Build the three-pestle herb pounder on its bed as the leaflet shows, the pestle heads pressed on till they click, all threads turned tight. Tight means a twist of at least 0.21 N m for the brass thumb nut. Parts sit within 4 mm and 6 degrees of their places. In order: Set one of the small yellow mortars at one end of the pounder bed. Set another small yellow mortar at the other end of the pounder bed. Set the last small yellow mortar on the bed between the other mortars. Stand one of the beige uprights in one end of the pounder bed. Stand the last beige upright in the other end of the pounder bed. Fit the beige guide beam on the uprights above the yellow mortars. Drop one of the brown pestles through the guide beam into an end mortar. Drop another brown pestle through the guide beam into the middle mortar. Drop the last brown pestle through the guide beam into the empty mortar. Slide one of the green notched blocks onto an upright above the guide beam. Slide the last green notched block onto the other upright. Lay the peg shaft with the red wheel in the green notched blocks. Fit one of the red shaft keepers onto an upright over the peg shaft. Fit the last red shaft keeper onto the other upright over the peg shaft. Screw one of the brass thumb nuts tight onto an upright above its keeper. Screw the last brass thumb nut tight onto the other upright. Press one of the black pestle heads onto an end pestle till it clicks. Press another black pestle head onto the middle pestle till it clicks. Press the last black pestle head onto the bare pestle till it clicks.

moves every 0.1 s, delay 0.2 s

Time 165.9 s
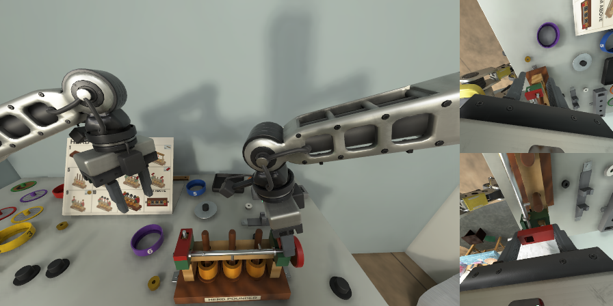C526 R528577309527596502497499600062e576500281 L450560318500600500551500586043e388533295

hold
hold
R502511501
hold
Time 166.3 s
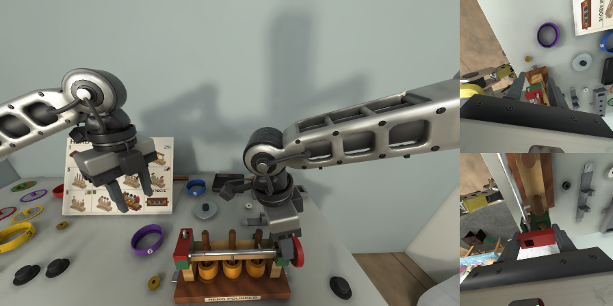C526 R528578309526597502498498600062e576501281 L450560318500600500551500586043e388533295

hold
hold
R502502500
R502494500
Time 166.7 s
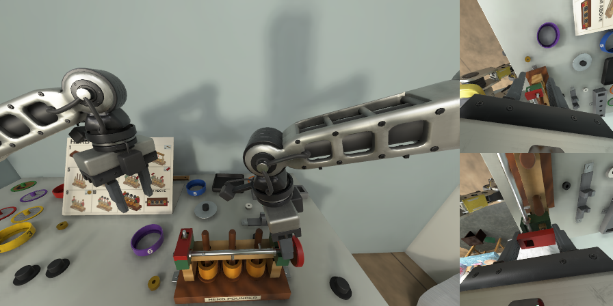C526 R528579309526597502498498600062e576501281 L450560318500600500551500586043e388533295

R502485501
R500480500
R500484500
R500490500
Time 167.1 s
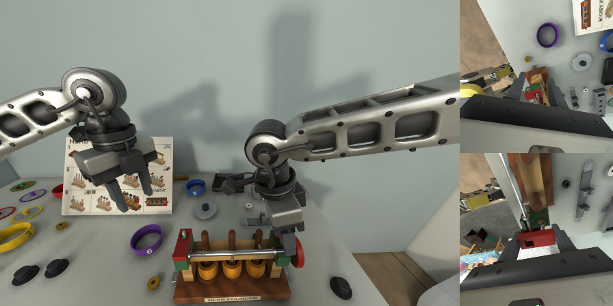C526 R528574309525597500498500600061e577500280 L450560318500600500551500586043e388533295

R500495500
hold
hold
hold
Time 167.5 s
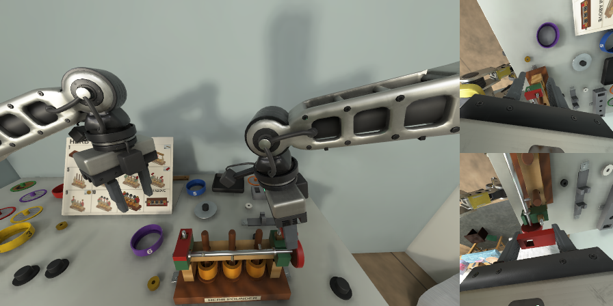C526 R528571309526597500498500600061e577498279 L450560318500600500551500586043e388533295

hold
hold
hold
R499500500
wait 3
R506502507500506500500
R513504514500514499500e501502501
R519505519500523500500e502504502
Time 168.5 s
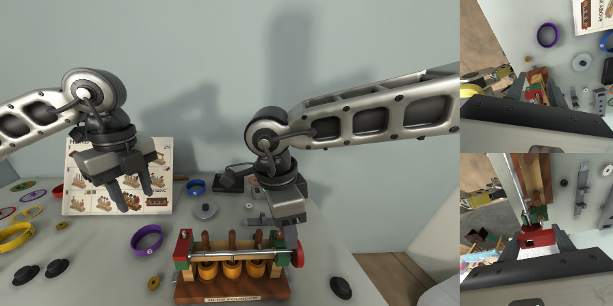C526 R528571309526597500498500600061e577498279 L450560318500600500551500586043e388533295

R522506521500528500500e504506503
R523509520500532500500
R523511518501533499500
R522512515501534499500
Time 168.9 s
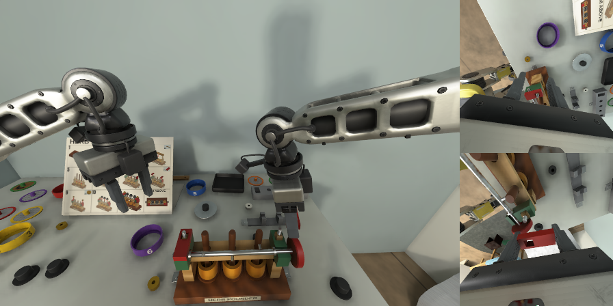C526 R535573316525597492528501596061e578500280 L450560318500600500551500586043e388533295

R521513513500534500500
R519516509500534500500
R518519504500533500500
R515522500501533500500e511507498
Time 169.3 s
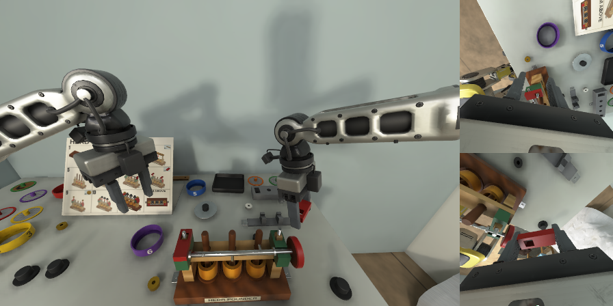C526 R545578323518596481571500570061e581505281 L450560318500600500551500586043e388533295

R512524496501534500500
R509525492500534500500e517513497
R506527490500534500500e521518496
R503530490500534500500e519518496
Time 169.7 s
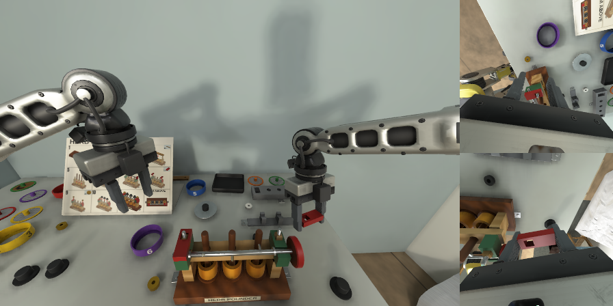C526 R552587323507597475596500526061e586509281 L450560318500600500551500586043e388533295

R501533489500533500500e519521496
R500537491500531500500e516522497
R499539495500527500500e513526499
R499536498500516500500e508526501
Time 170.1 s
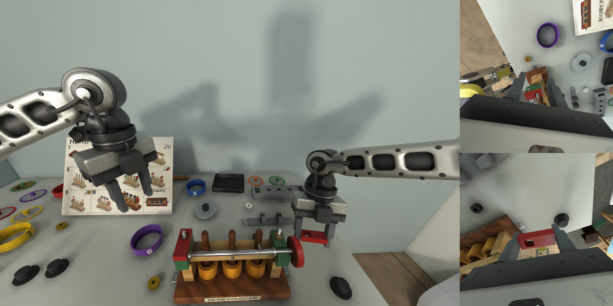C526 R553600319494596474597500476061e594517279 L450560318500600500551500586043e388533295

R499530500e502521503
R500521500
R500512500
R500505500
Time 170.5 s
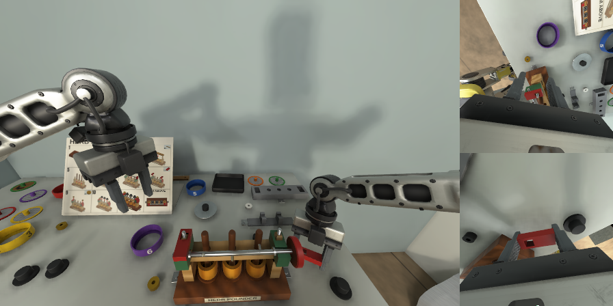C526 R553615317487596477588500452061e598527280 L450560318500600500551500586043e388533295

hold
hold
R500500500500500500510
R500501500500500500508
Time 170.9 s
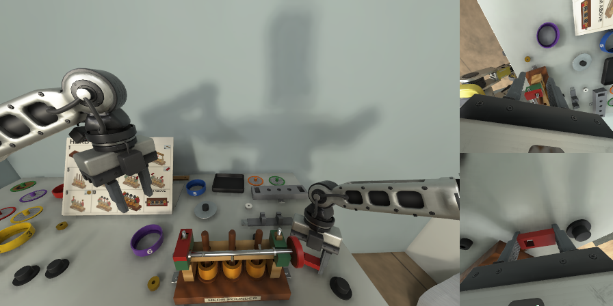C526 R553619318487596477588500453061e597529280 L450560318500600500551500586043e388533295

hold
hold
hold
hold
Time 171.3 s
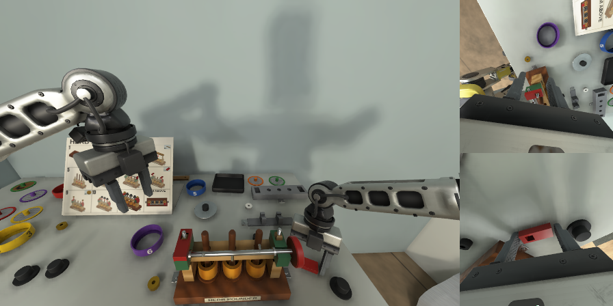C526 R553619318487596477588500452070e597529280 L450560318500600500551500586043e388533295

R499500499500496500500
R499499499500492500460
R499499499500493500460
R499500500500497500460
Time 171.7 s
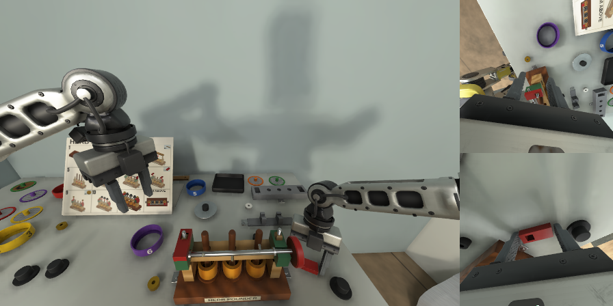C526 R553619317488596476590500456069e597529280 L450560318500600500551500586043e388533295

R500500500500500500490
R500500500500500500490
R500500500500500500490
hold
hold
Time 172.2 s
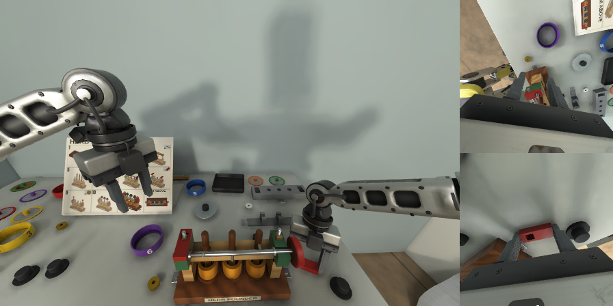C526 R553619317489596476592500460061e597529281 L450560318500600500551500586043e388533295

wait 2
R500490501500502500500
R500478502500504500500
R499469505500508500500
R498466508500513500500
R498465511500516500500
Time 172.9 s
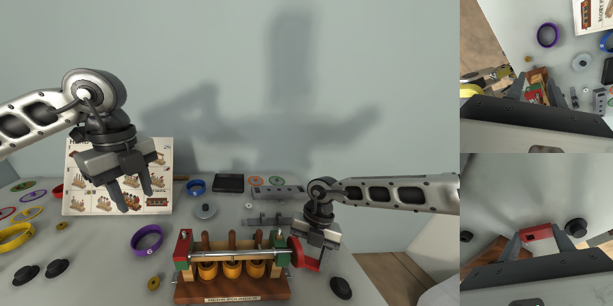C526 R553614318489597476590500457061e597527280 L450560318500600500551500586043e388533295

R496466512499518500500
R494468511499518500500
R492470508500517500500
R490472506500517500500
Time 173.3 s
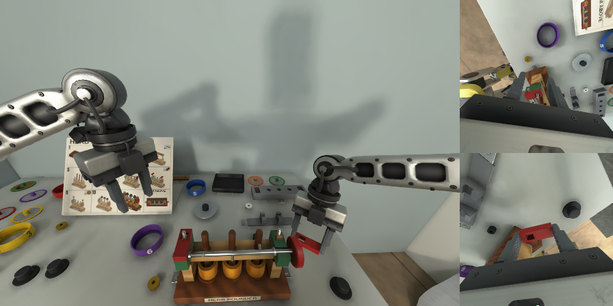C526 R552599322484596479578500438061e598520278 L450560318500600500551500586043e388533295

R489473504500518500500
R487474500500518500500e496480494
R485475497500517500500
R483477493500517500500
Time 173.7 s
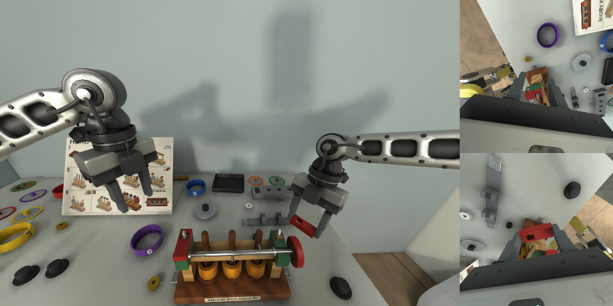C526 R547587325479596484559500420061e597513276 L450560318500600500551500586043e388533295

R481479490500518500500
R480481486500518500500
R479483483500517500500
R479485481500516500500
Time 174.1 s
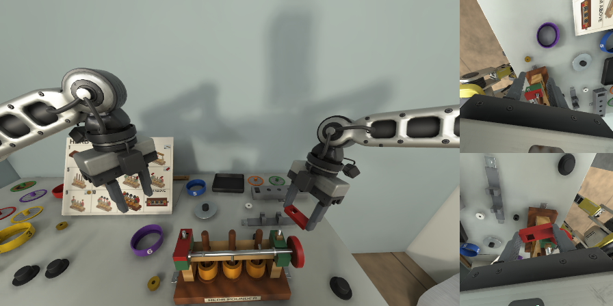C526 R540577322476597490536500407061e596505272 L450560318500600500551500586043e388533295

R479488480500515501500
R481493480499512501500
R485498483499509500500
R491502489500506500500
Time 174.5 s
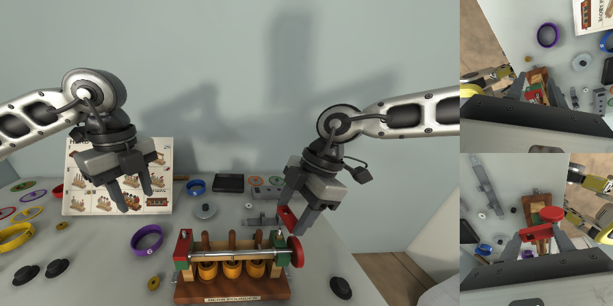C526 R531570314474597497513500401061e594496267 L450560318500600500551500586043e388533295

R496505495500503500500
R499504498
hold
hold
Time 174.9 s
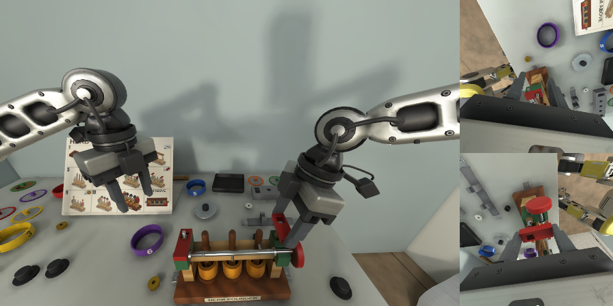C526 R527570309474596499503500400061e593493265 L450560318500600500551500586043e388533295

hold
hold
R501507501
R502514501
R501516500
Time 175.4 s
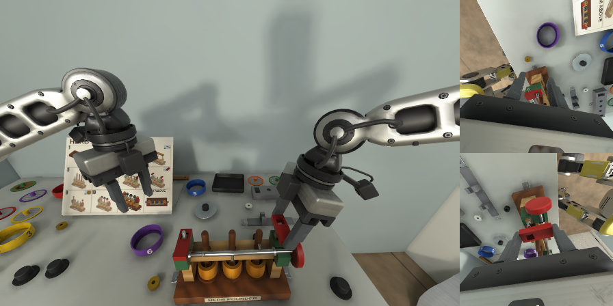C526 R527571309474596499503500400061e592493265 L450560318500600500551500586043e388533295

R500514499
R500511500
R500510500
R500509500
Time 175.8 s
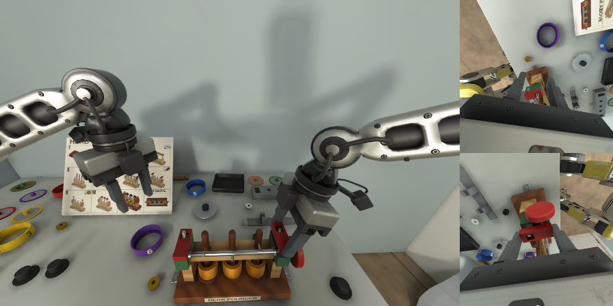C526 R527577309474597499503499400061e592495267 L450560318500600500551500586043e388533295

R500509500
R500505500
hold
hold
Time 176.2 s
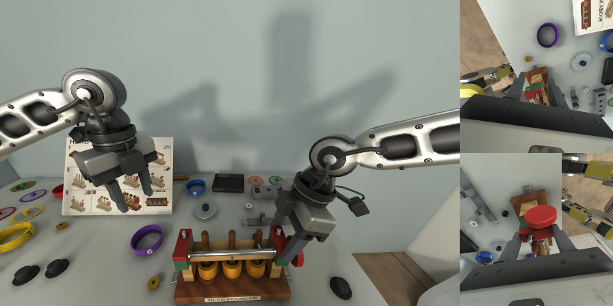C526 R527580309474596499503500400061e592496269 L450560318500600500551500586043e388533295

hold
hold
R500503500499500500510 L491502507500498500496
R500502500499500500508 L480503514500495500500
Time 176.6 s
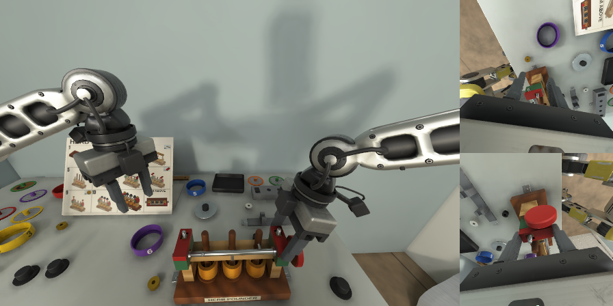C526 R527580309474596499503500400061e592496269 L450560318500600500551500586043e388533295

R500493500 L469505521500492500500
R500480500 L462506525500490500500
R502474499501499499500 L457507527500487500500
R506475497500497499500 L454509528500485500500
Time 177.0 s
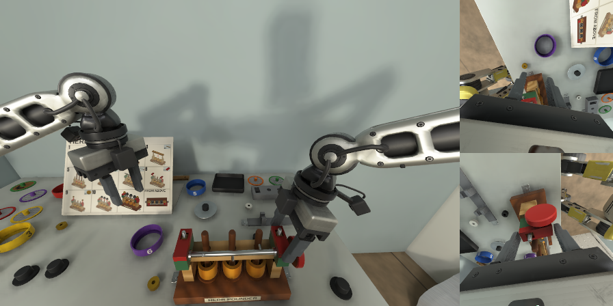C526 R527578309474596499503499400069e592496268 L441561325500600500543500590039e385534290

R517479492500494498500 L453510529500484501500
R528483486500490497500 L453510528500483501500
R538487481501487496500 L453510527501482501500
R542492479501484495500 L453511526501482500500
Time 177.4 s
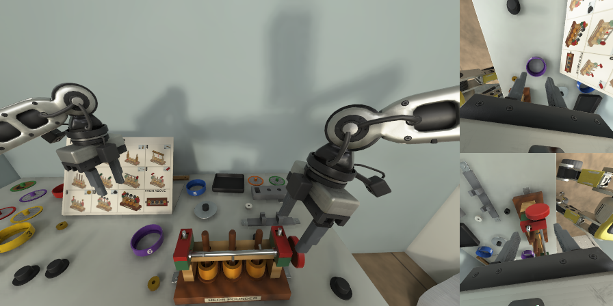C526 R532569306476597498509500400069e595493263 L421565337500600499522501598039e381536284

R542496480501483494500 L453513524501481500500
R541498481501483494500e521505473 L453514523501481501500
R540499481502483494500 L452515521501481501500
R540500481502483494500e523516473 L452516520500481500500
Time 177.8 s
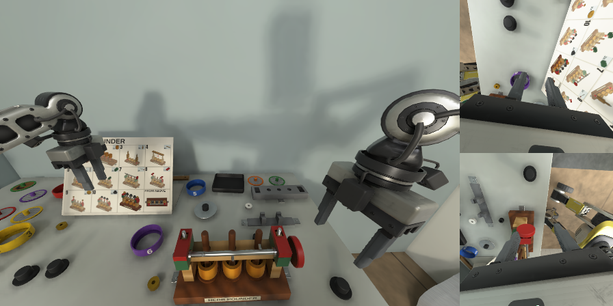C526 R550565298484599495532500405069e606495251 L400571347501600499494501600039e380537282

R540502481502483495500e526525473 L452518518500481500500
R541504482503483495500 L453521516501481501500
R541506481503484495500e522529468 L453524511501482501500
R539508482503486496500e520534468 L453527506501482501500
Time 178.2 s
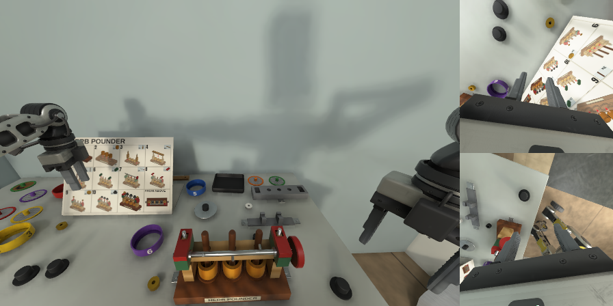C526 R567566290492600496555501417069e616502239 L379578355501600499466501594039e381538285

R532510485502489497500 L457532500501483501500
R524511489501492497500 L462537494500484501500
R514511494501495498500 L471541488500485500500
R507509497 L480541485501487500500
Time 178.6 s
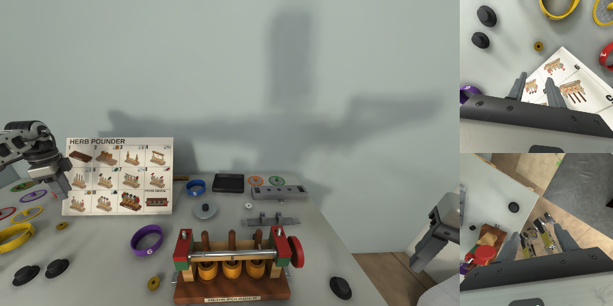C526 R582569282498600499570501429069e625515225 L360591356500600499443501582039e383540289

L488537486501490501500
R501501500500500499500 L495531489500493500500
L499522494500495500500
L500513498
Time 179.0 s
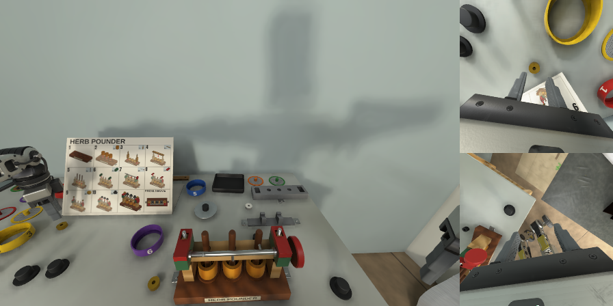C526 R585572281499600500572500431069e626519222 L352607350500600500430500571039e382543286

L500505500500499500500
hold
hold
L501500500
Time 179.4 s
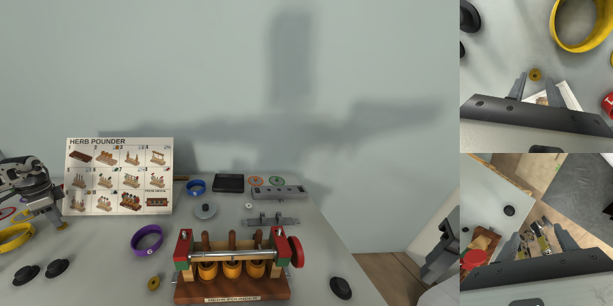C526 R585572281500600500572500431069e626519222 L352612349500600499427500568039e382545285

hold
hold
hold
L501507499
L502513498
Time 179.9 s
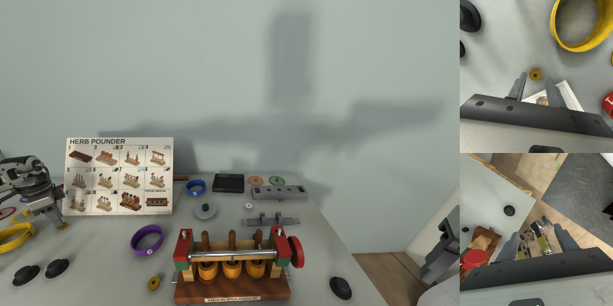C526 R585572281500600500572500431069e626519222 L352612349500600500427500569039e382545285

L501513498
L500509499
L500505500
L500503500500500500461
